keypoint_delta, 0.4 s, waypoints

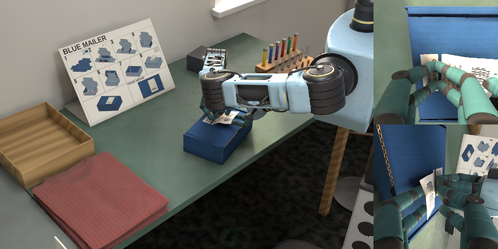R 157 891 1323, -71 57 42, -49 -82 29, 18, tips 19 -23 130, 19 11 130, -19 13 130, -19 -21 130. L 97 921 1361, 0 100 2, 86 1 -51, 0, tips 18 4 130, 19 -5 130, -19 -2 129, -19 7 129. Base. Camera 1807, 0 58 82, 100 0 0

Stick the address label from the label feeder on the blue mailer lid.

R498500500503504499498497502t500500501i500500500m500500500r500498501 L500509500504499495496499499t500476485i500534475m500529478r500469479
